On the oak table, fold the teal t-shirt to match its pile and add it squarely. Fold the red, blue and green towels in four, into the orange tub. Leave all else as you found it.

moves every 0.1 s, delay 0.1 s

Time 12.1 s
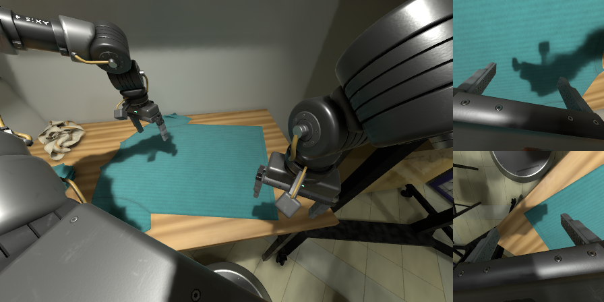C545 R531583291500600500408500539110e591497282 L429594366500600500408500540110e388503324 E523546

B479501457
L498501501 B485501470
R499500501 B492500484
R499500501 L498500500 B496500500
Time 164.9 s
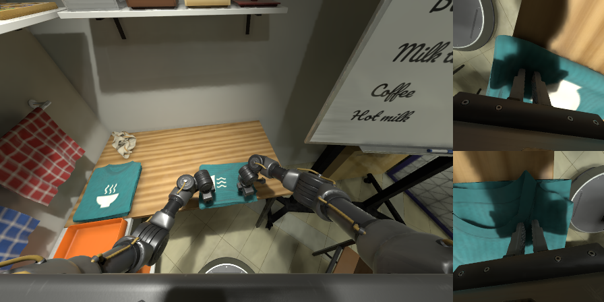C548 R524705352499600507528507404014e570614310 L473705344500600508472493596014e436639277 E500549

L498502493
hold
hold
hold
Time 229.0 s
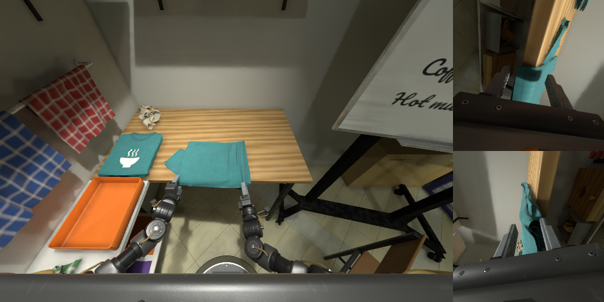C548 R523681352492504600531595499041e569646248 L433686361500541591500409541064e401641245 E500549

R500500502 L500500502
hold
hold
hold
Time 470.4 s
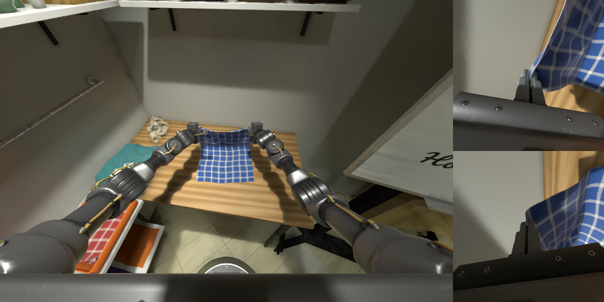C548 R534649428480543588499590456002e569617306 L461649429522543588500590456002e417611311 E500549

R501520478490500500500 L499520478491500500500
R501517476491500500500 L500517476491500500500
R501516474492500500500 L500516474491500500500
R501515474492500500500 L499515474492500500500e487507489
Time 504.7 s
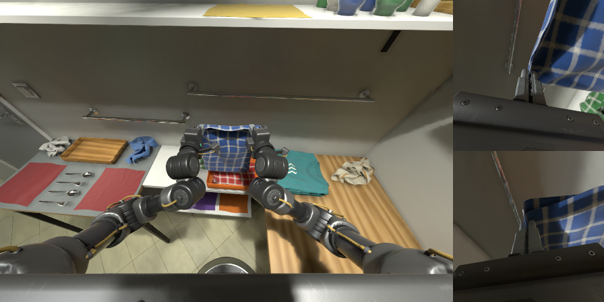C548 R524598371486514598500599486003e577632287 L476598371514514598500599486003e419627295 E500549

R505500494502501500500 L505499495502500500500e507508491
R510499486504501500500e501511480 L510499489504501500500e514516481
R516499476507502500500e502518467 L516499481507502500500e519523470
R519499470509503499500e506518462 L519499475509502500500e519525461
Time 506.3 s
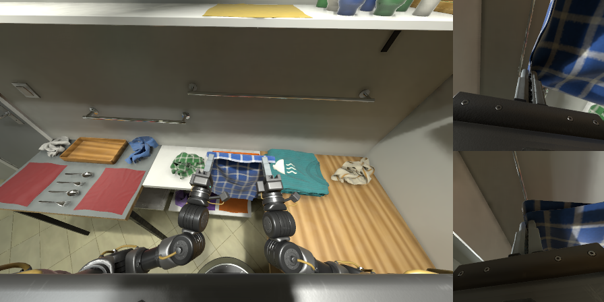C548 R534611340493481598501598520003e591642248 L486611344521481596501598519003e416643260 E500549

R501514516491500501500 L501514516491500501500
R502511523490500501500 L502511523490500501500
R502510528489500501500 L502509527490500501500
R502510528489500500500e498496525 L501509528490500501500e504494523
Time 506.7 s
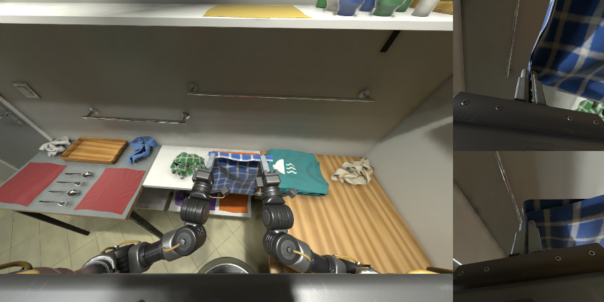C548 R535616347494492600500600508003e590642252 L486616351521492597501600508003e417642263 E500549

R502510525489500500500e498495524 L501510526489500501500e503493523
R502512523489500500500e499495522 L501512523488500501500e503493521
R501514521489500501500e499495519 L502514521488500500500
R501514521489500501500 L502515520489500500500
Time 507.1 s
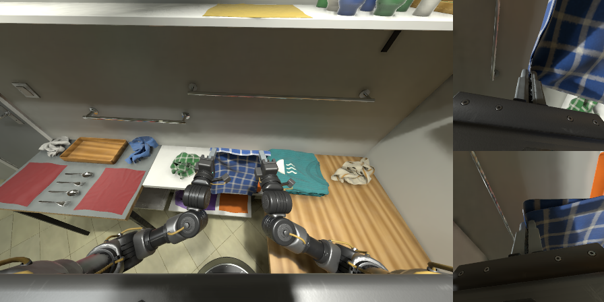C548 R535621358494507600500600493003e590640261 L487621361521507597499600493003e419640271 E500549

R502515520488500501500 L501515521489500501500
R501516521488500501500 L501516521488500501500
R501516521488500501500 L502516521488500501500
R502517522489500501500 L502516521489500501500
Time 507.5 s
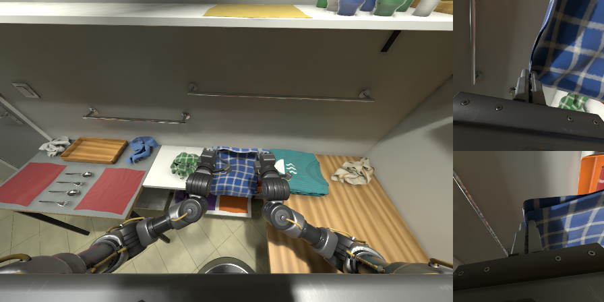C548 R536627366494522597498597477003e590638268 L488627370521522595499597477003e420637278 E500549

R503518522490500500500 L501517523490501501500
R503518524491500500500 L501519524491501500500e496491516
R502519525491499501500 L501520525491500500500
R501520525491499501500 L501520524492500500500
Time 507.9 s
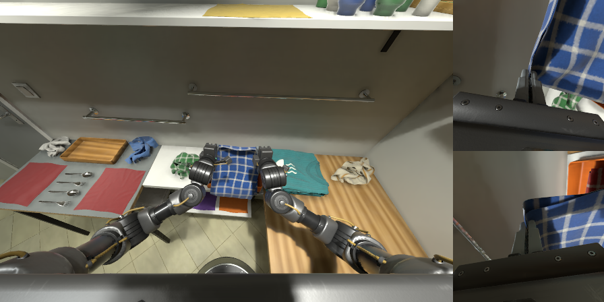C548 R537634376494535593497594465003e592634276 L488635379521535591498594465003e420634284 E500549

R502520524492499501500 L502519524492501501500
R502519524492500501500 L502519524492501501500
R501517525492500501500 L502517525492500500500
R500517526493499500500 L501517526493500500500e514493513
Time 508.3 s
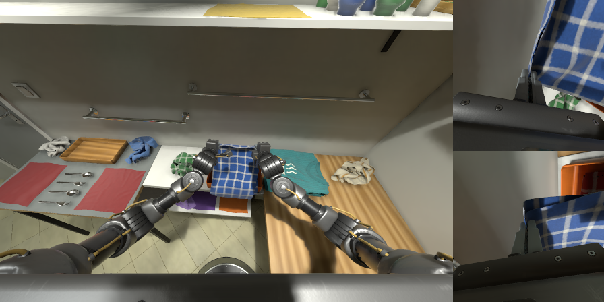C548 R538642386493545589496589455003e593631281 L489642390520545587496589455003e423632289 E500549

R501516527494499500500 L501516527494500500500e514491515
R502514527495499501500 L502514528495500500500
R502513527495500501500 L503512528495500500500
R502511527496500500500 L502511527496501501500
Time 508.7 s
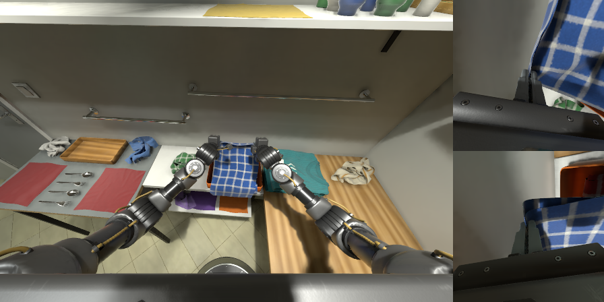C548 R539649397492552585496585448003e588630286 L490649401520552583496585448003e429629294 E500549

R501508522497500500500 L501509522497501500500
R500505515498500500500 L500506516498500500500
R500503507 L500502508
hold
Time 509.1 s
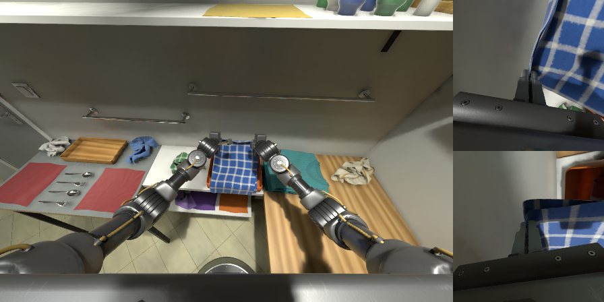C548 R539652405493555583496583444003e583627292 L491652409520555581496583444003e435624300 E500549

hold
hold
R500500500
hold
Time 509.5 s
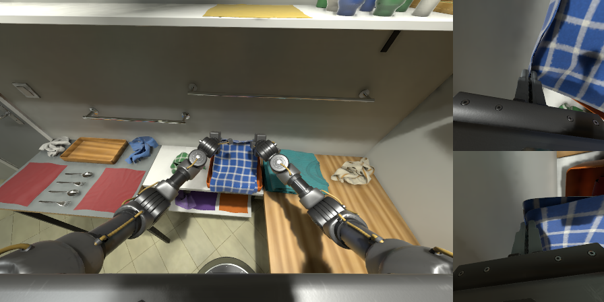C548 R539652405493555583496583444003e582627293 L491652409520555581496583444003e436624301 E500549

hold
hold
hold
hold
hold
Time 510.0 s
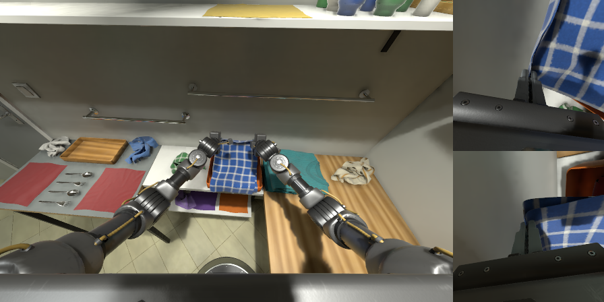C548 R539652405493555583496583444003e582627293 L491652409520555581496583444003e436624300 E500549

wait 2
R500500500
R501501503 L500501503
R501503506499500500500 L500503506499500500500
R501505509 L501505509
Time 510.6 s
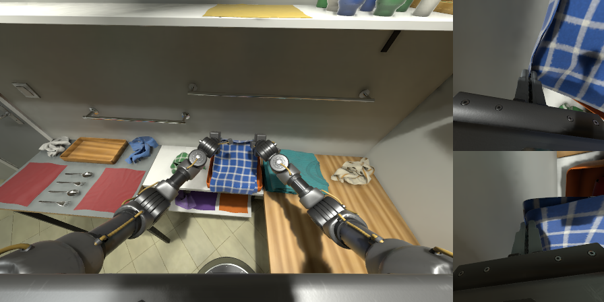C548 R539652406493555583496583444003e582627293 L491652410520555581496583444003e436624301 E500549

R500507511 L501506511
R501507512499500500500 L500507512499500500500
R501506511 L501507512
R501505509 L501505509499500500500
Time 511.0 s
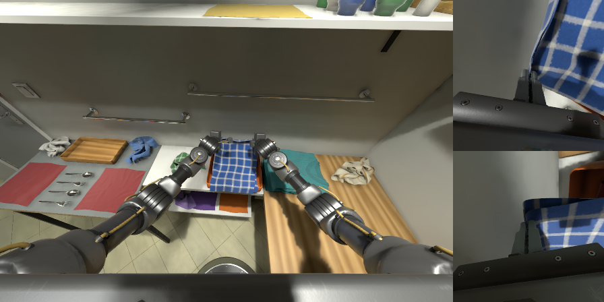C548 R539655410493556582496582443003e580625296 L491655414520556580496582443003e439621303 E500549

R500504507 L500504506
hold
L500500501
hold
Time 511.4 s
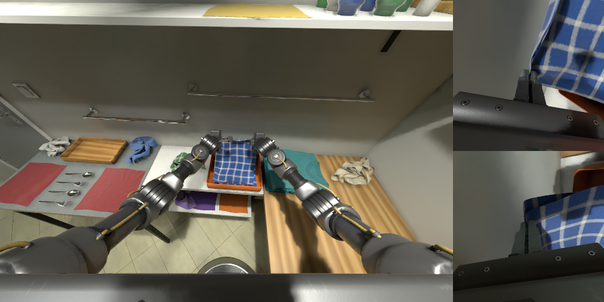C548 R539656413493557582496582443003e578624298 L491656417520557580496582443003e441619305 E500549

hold
R501500500
hold
hold
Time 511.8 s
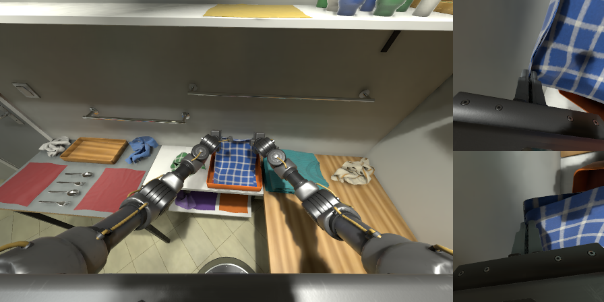C548 R540656413493557582496582443003e578624298 L491657417520557580496582443003e441619306 E500549

hold
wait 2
R500497499 L500497500
R500493499 L500493499501500500500e495500501
R500489499501500500500 L500488499
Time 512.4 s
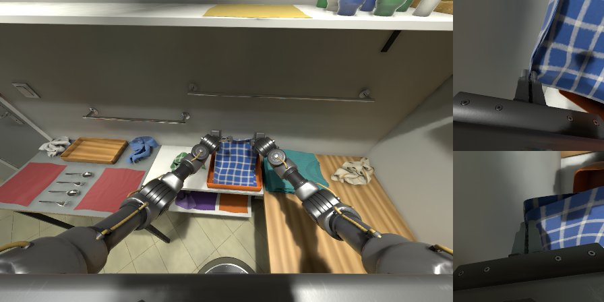C548 R540656413493557582496582443003e578624298 L491656417520557580496582443003e441619306 E500549

R500486499 L500486499502500500500
R500485499502500500500 L499485499
R500485499 L500486499501500500500
R499488499501500500500 L500488499501500500500
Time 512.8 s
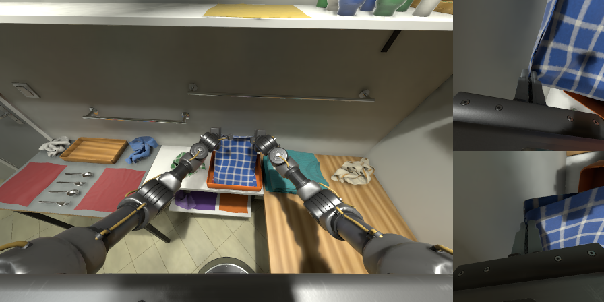C548 R540650413493555583496583445003e580624298 L491650416520555581496583445003e439619306 E500549

R499491500501500500500 L500491500501500500500
hold
R500498500 L500498500
hold
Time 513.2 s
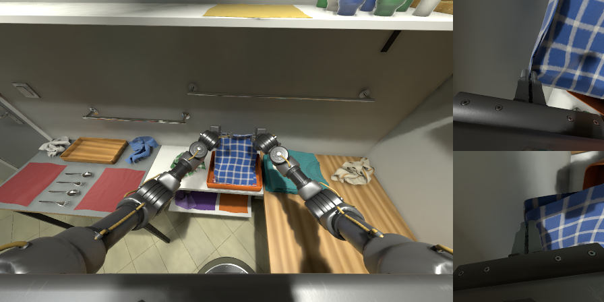C548 R540647413493554584496584446003e580623298 L491647416520554582496584446003e439619306 E500549

hold
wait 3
R500508498498500500500 L500508498498500500500
R500517496496500500500 L500517496496500500500
R499526493494500501500 L500526493494500500500
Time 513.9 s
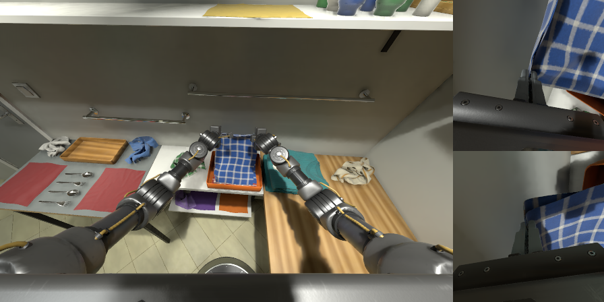C548 R540648412493555583496583445003e580623298 L491648416520555581496583445003e439619305 E500549

R499531490492500501500 L499531490492500500500e503502498
R499531487489500501500 L498531488490500501500e502501499
R499528486488500501500 L498528486488500501500e504500500
R499523486487500501500 L499522485487500501500e506499500
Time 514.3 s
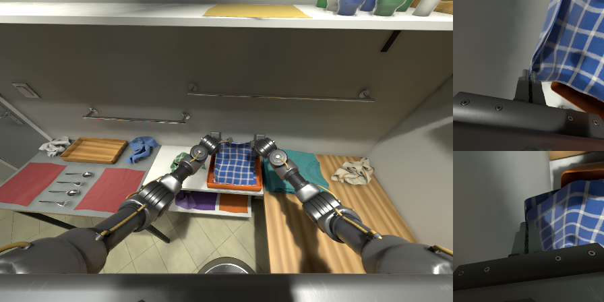C548 R539660409492563577495577436003e578625296 L491660413520563575495577437003e440620304 E500549

R499520485487500501500 L499520485487500501500e506498501
R499517484487500500500 L500517484487500501500
R499517483487500500500 L499516483487500501500
R498517482487500501500 L499516482487500501500
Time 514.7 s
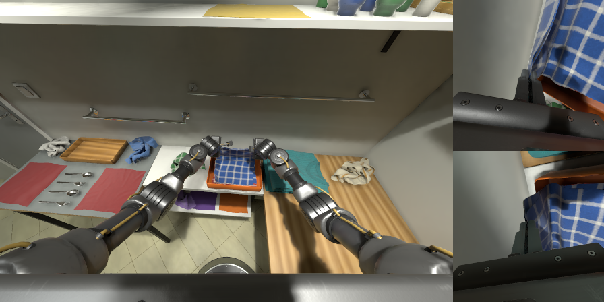C548 R539669403491575565494565424003e575626296 L490668407519575563494565424003e442620304 E500549

R498517481487500501500 L498516481487500501500
R499517478487500501500 L499516478487500501500
R498516477487500501500 L498516476487500501500
R499517475487500501500 L498516475487500501500
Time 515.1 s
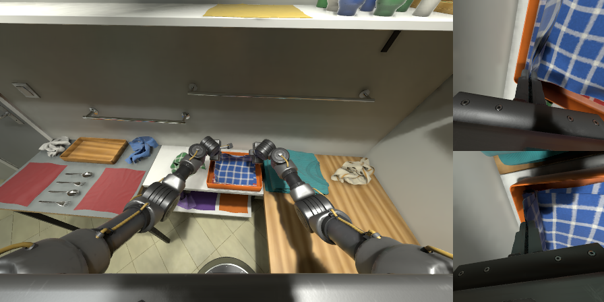C548 R538675395490585551493551414003e571627296 L490675399517585549494551414003e445620304 E500549

R498516474487500501500 L498515475487500501500
R498516475488500501500 L499514475488500501500
R498514477488500501500 L499513476488500501500
R498513478488500500500 L498512478488500501500
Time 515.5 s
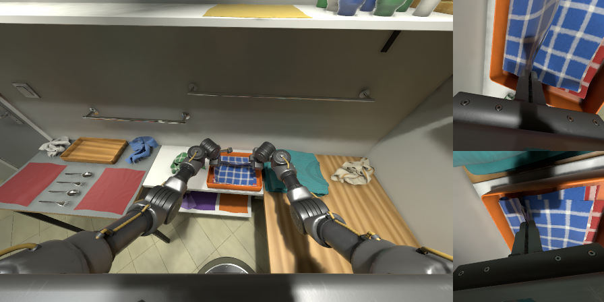C548 R537682385489593536492535407003e567628294 L489681389516593534493535407003e447622302 E500549

R498513478489500500500 L498512478489500500500
R498514478489500501500 L499513478490500500500e503501499
R499515478490500501500 L499514478490500501500
R498516480491500501500 L498515480491500501500
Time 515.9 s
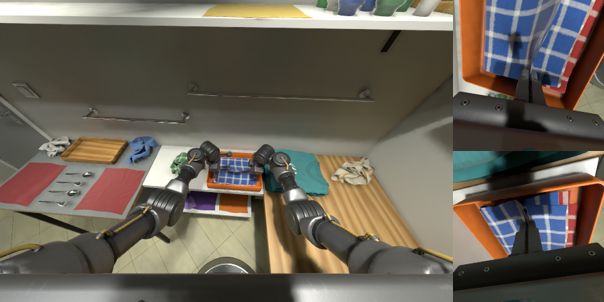C548 R537687376488597521492520402003e563629293 L488686380516597519493521402003e449623300 E500549

R499516483493500500500 L499515483492500501500
R500513487495500500500 L499512487494500500500
R500509491496500500500 L500508491
R500505495 L500504495498500500500
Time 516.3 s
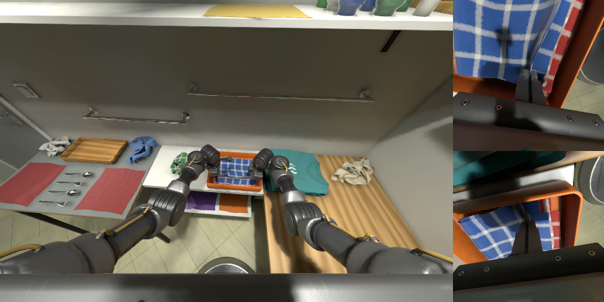C548 R536694369487598511492510401003e561630292 L488692373515599509493510401003e450622300 E500549

L500502498
hold
hold
hold
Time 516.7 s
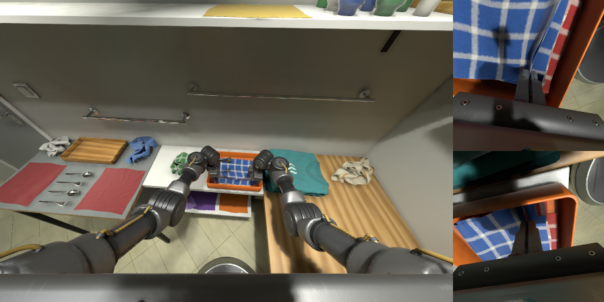C548 R536695368487599509492508401003e561630292 L488693372515599507493508401003e451623300 E500549

R500500499 L499500498
R500500497500500500510 L499500497500500500510
R499499496499500500508 L499499496500500500508
R499498496 L500497497499500500500
R499498498499500500500 L500498498
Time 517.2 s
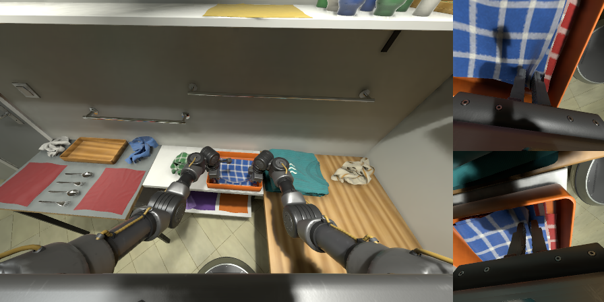C548 R536695367487599509492508401013e561630291 L488693371515599507492508401013e450624299 E500549

R500499498 L500499499
R500498497 L500499497
R500497496 L500497495
R500495496 L500494496
